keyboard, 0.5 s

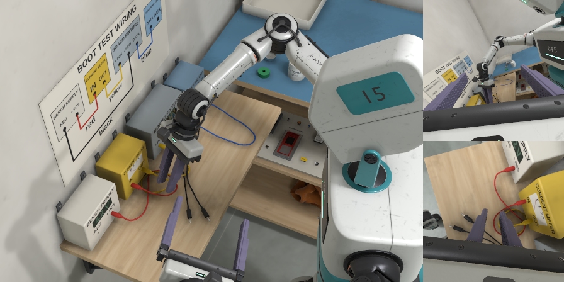R -141 1341 1019, -30 92 -24, -63 0 78, 30. L -16 1025 697, 17 7 98, 93 32 -19, 128. Camera 1427, -1 75 66, 100 1 0

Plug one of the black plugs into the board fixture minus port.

R> d22 f2 s5 q21
